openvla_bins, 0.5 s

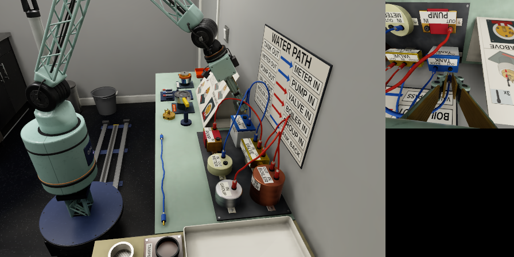R 213 -105 1126, 50 72 48, -1 -54 84, 13. Camera 701, 0 -84 -55

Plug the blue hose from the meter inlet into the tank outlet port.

128 134 131 128 128 128 0
